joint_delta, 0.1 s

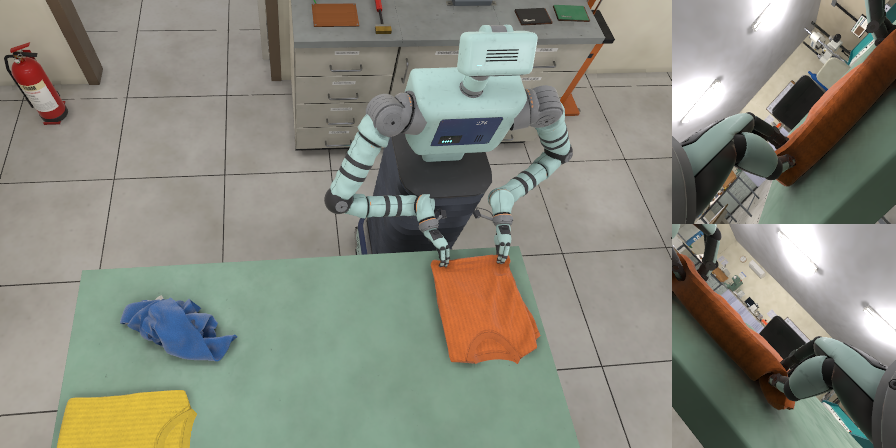R joints 30 35 -86 118 -22 -94 122, 358 -47 853, 63 13 -77, 75 16 64, 0, tips 19 37 102, 18 52 106, 2 46 104. L joints -2 40 -52 123 -41 -63 101, 362 148 854, 64 -6 -77, -76 8 -64, 1, tips 12 -35 102, 19 -47 105, 9 -50 106. Torso joints 300. Base. Camera 983 -553 2289, -48 10 -87, 11 99 6

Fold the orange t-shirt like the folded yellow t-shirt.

R494497501497495496505500t499530480i499471485m502490495 L497500498498493500506499t507469480i497524487m496515492
